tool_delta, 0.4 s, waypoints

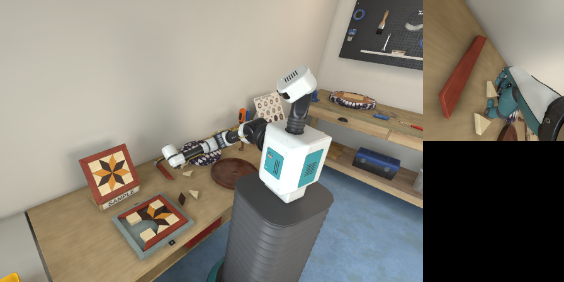R -159 838 1178, 43 88 22, -45 0 89, 24, tips 17 20 107, 17 74 108, 6 43 74, -10 40 66, -21 39 59. Base. Camera 884, 3 48 88, 100 -7 0

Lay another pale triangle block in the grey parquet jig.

R462522528516489525501t500500500i500500500m500500499r500500500l500500500
